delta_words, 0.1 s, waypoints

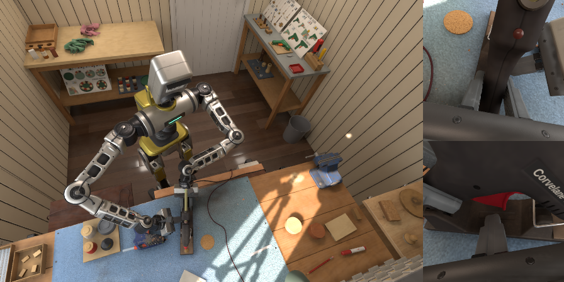R -49 1101 269, 75 60 27, 34 0 -94, 0. L -31 1048 309, 4 76 -65, -100 -1 -7, 29. Base. Camera 2030, 7 83 56, 100 -9 0

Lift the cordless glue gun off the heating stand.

R down 1 tipleft 1 L up 1 tipaway 0 close 29 B500500500
